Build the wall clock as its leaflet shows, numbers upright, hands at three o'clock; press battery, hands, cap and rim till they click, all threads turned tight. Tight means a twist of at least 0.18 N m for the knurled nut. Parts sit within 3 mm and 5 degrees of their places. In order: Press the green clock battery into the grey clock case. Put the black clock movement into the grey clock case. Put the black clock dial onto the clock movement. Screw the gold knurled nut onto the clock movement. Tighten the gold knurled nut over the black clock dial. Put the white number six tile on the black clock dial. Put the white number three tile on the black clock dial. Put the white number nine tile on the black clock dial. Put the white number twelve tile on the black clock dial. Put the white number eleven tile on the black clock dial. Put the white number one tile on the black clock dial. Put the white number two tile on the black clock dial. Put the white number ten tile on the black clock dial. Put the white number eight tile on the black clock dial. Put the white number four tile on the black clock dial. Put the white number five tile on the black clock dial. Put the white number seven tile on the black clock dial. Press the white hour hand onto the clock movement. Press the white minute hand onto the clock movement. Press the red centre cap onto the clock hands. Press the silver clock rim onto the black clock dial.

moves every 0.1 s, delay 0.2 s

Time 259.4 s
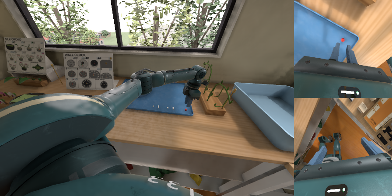C539 R613523229500600499571499430110e607501162 L567608370499600501504501400022e496551341 E545538

L500504501500500500500
hold
hold
hold
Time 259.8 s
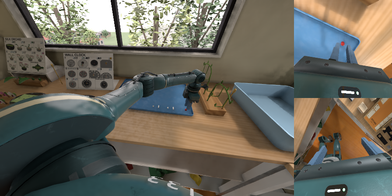C539 R613523229500600499571499430110e607501162 L567612370499600502502502400022e498554340 E545538

L499501501
L499502501
L499504501
L499505500
L499506500
L500506500
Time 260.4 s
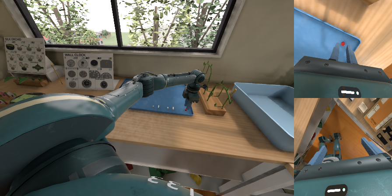C539 R613523229500600499571499430110e607501162 L567613371499600502502502400022e498554340 E545538

L500506500
L500506500
L500506500
L500506500
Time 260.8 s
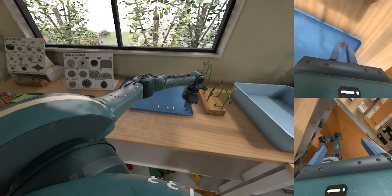C539 R613523229500600499571499430110e607501162 L567615371499600502502502400022e498555340 E545538

L500506500
L500506500
L500506500
L500504500
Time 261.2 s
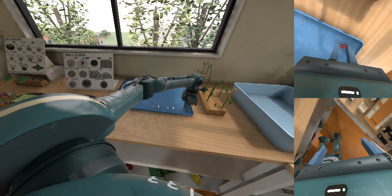C539 R613523229500600499571499430110e607501162 L567618371499600502502502400022e498556340 E545538

L500500500
hold
hold
hold
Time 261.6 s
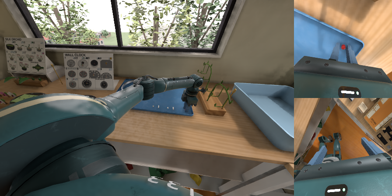C539 R613523229500600499571499430110e607501162 L567619371499600502502502400022e498557339 E545538

hold
hold
L501499500
L501498499500499500478
L501498499
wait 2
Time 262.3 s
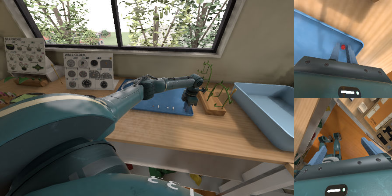C539 R613523229500600499571499430110e607501162 L567619370499600502503502400019e498557339 E545538

hold
hold
L500488500
L498474500
L488462501500497500500
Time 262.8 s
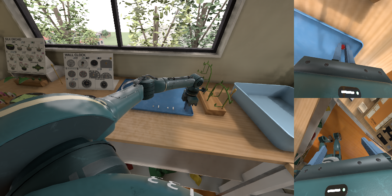C539 R613523229500600499571499430110e607501162 L567618370499600502503502400012e498557339 E545538

L474458501500493500500
L457467501500491500500
L444480501499490500500
L437491502499489500500e436496511
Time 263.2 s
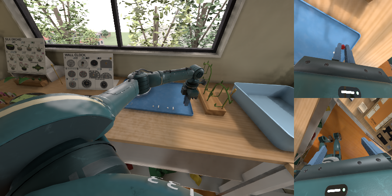C539 R613523229500600499571499430110e607501162 L561604371499600502508502400012e491551344 E545538

L435498501499488501500
L436500501499487501500
L437500501499486500500
L435500501499486500500
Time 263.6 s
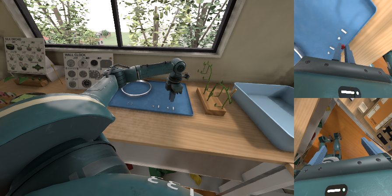C539 R613523229500600499571499430110e607501162 L536599371500600502524502403012e464549348 E545538

L435501501499486501500
L436501501500485501500
L437500501500485500500
L437500501499485500500
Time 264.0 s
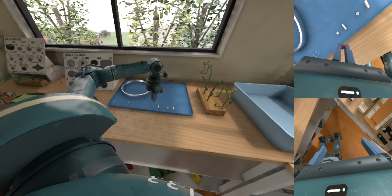C539 R613523229500600499571499430110e607501162 L508599372500600501544501410012e438548344 E545538

L437500502499485500500
L437500502500485501500
L437499501500485501500
L437500501500486500500
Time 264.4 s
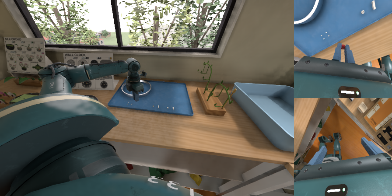C539 R613523229500600499571499430110e607501162 L481599372500600500563500422012e416541332 E545538

L438500502499486500500e473488467
L438500502499485500500e479490470
L438500502500486500500e481489469
L436500501500486501500
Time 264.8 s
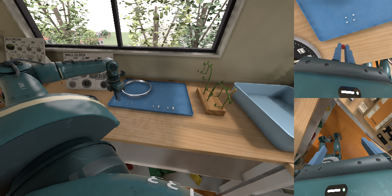C539 R613523229500600499571499430110e607501162 L453599372500600500579500438012e403534317 E545538

L438499502500487501500
L436499502500487501500
L437500502500488500500
L437500502500488500500
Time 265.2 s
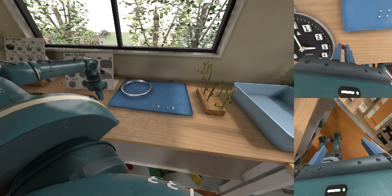C539 R613522229500600499571499430110e607501162 L426599373500600499590500456012e396530305 E545538

L439501502500489500500
L448504501500491501500
L458507501500493501500
L473510501501496501500
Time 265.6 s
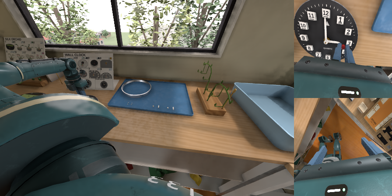C539 R613522229500600499571499430110e607501162 L399599373500600499596499473012e394528300 E545538

L487511501
L496508500
hold
hold
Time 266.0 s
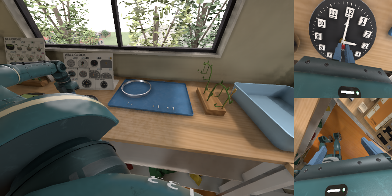C539 R613522229500600499571499430110e607501162 L386603374499600500598500479012e394530301 E545538

hold
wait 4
L501501501499500499500
L501503501
L501505500
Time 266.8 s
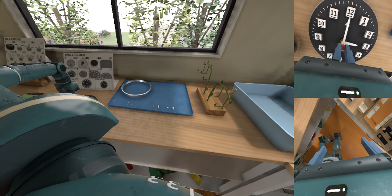C539 R613522229500600499571499430110e607501162 L386604374499600499598501479012e394530301 E545538

L500505499
L500505500
L500506500
L500506500
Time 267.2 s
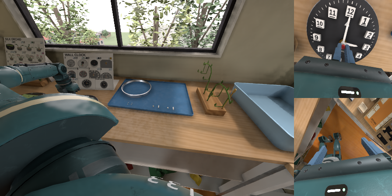C539 R613522229500600499571499430110e607501162 L386606374500600499598500479012e394530302 E545538

L500500500
hold
hold
hold
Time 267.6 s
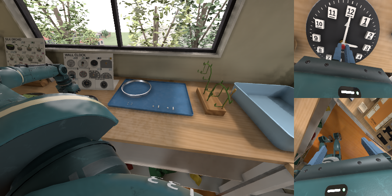C539 R613523229500600499571499430110e607501162 L386607374500600499598500479012e394531302 E545538

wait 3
L500502500
L500504500
L500505500
L500506500
hold
L500506500
hold
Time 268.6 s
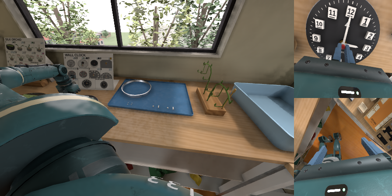C538 R613523229500600500571499430110e606501162 L386607374500600499598500479012e394531302 E545538

hold
L500503500
L500501500499500500510
L500500500500500500509
hold
L500499499500500500500
L500500500
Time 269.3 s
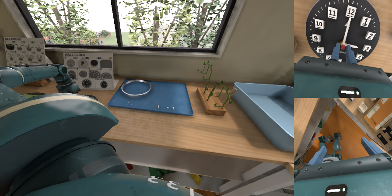C539 R613522229500600499571499430110e607501162 L386607374500600499598500479021e394531302 E545538

hold
hold
hold
L502488500
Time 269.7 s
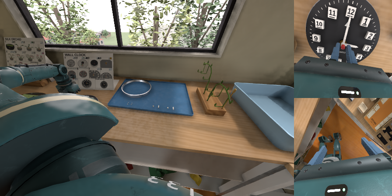C539 R613522229500600499571499430110e607501162 L386607374500600499598500479021e394531302 E545538

L506476501500502500503
L522472504500512500500
L541476509500524500500
L554486512500534500500
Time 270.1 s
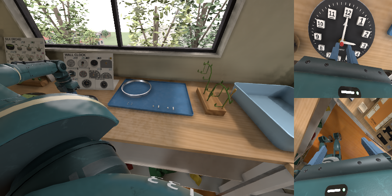C539 R613522229500600499571499430110e607501162 L388600374500600499597500476024e394529301 E545538

L560495514500540500500
L561501515500543500500
L562504517500546500500
L561504520500548500500
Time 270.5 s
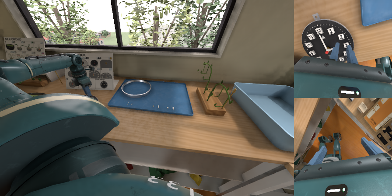C539 R613522229500600499571499430110e607501162 L411595380500600499572500430024e396529305 E545538

L557504524500548500500
L553505530500547500500
L550506537500547499500
L543508544500544499500
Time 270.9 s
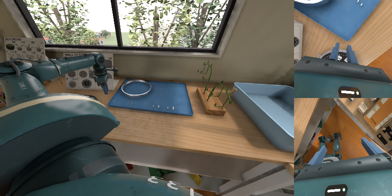C539 R613522229500600499571499430110e607501162 L437597389499600499508499400024e404534319 E545538

L536511546501541500500
L528519539501535500500e547515529
L518524527501527500500
L508523516502516500500
